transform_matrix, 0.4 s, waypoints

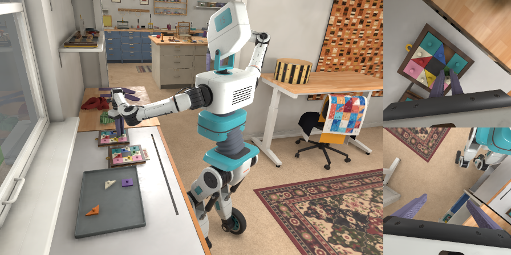R 390 -326 381, 0 0 -100, 0 100 0, 128. L 540 362 33, 0 0 -100, 28 -96 0, 17. Base. Camera -742 1094 786, 61 -66 -44, -71 -70 5
right matrix: -1.000 0.000 0.000 0.390 0.000 1.000 0.001 -0.326 0.000 0.001 -1.000 0.381; gripper: 0.128
left matrix: 0.961 0.277 -0.002 0.540 0.277 -0.961 -0.002 0.362 -0.002 0.002 -1.000 0.033; gripper: 0.017
base: 0.000 0.000 0.000

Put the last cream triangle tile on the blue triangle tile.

right matrix: -1.000 0.000 0.000 0.390 0.000 1.000 0.000 -0.325 0.000 0.000 -1.000 0.381
left matrix: 0.961 0.277 -0.002 0.540 0.277 -0.961 -0.003 0.362 -0.002 0.002 -1.000 0.040; gripper: 0.026
